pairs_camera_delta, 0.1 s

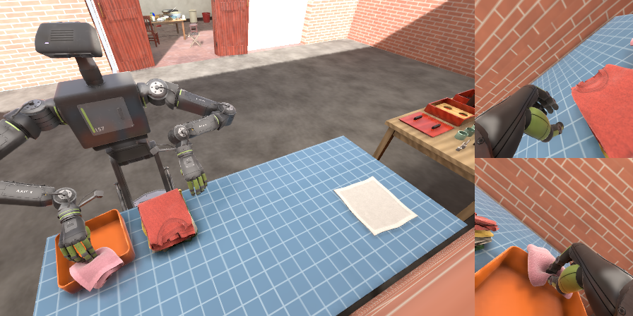R -493 329 732, 30 92 25, 47 8 -88, 1, tips 10 37 124, 22 50 125, 9 56 129, -13 48 122, -28 49 109. L -177 126 859, 8 83 56, -45 -47 76, 26, tips 15 -26 124, 21 -67 125, 4 -68 125, -13 -68 121, -28 -70 109. Base. Camera 1607, 0 -74 -68

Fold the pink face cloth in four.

R: position x=-3 y=-2 z=+4 grip=-1 thumb thumb_x=+8 thumb_y=+33 thumb_z=-15 index index_x=-4 index_y=-19 index_z=-9 middle middle_x=-4 middle_y=-18 middle_z=-9 ring ring_x=+0 ring_y=-1 ring_z=-1 little little_x=+0 little_y=+1 little_z=+0 | L: position x=+0 y=+0 z=+0 grip=-1 thumb thumb_x=+0 thumb_y=+1 thumb_z=+0 index index_x=+0 index_y=+0 index_z=+0 middle middle_x=+0 middle_y=+0 middle_z=+0 ring ring_x=+0 ring_y=+0 ring_z=+0 | base forward=+0 left=+0 turn_left=+0.0
